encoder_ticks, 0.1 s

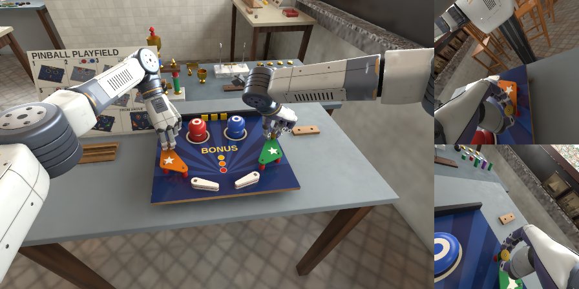R joints 107 32 -120 92 73 -88 122, 611 -242 891, -2 1 -100, 46 -89 -2, 17, tips 13 29 124, 24 60 125, 7 62 125, -10 43 56, -22 42 51. L joints 88 5 -91 30 120 -110 -124, 610 87 893, 0 0 -100, 89 45 0, 17, tips 16 -30 124, 23 -62 126, 6 -61 125, -10 -43 56, -22 -42 51. Torso joints 614. Base. Head -7 44. Camera 133 -10 1330, 72 -9 -69, -12 -99 0
3270,2411,685,3094,2883,1044,3438,17,13,29,124,24,60,125,7,62,125,-10,43,56,-22,42,51,3049,2108,1011,2386,3417,798,637,17,16,-30,124,23,-62,126,6,-61,125,-10,-43,56,-22,-42,51,614,0,0,2048,1968,2546

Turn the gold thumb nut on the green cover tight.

3271,2414,684,3099,2883,1045,3437,2,14,33,123,23,59,124,7,59,124,-10,43,55,-21,41,51,3050,2111,1011,2393,3417,800,640,3,16,-34,123,23,-59,125,6,-60,124,-10,-44,55,-21,-42,51,614,0,0,2048,1966,2545
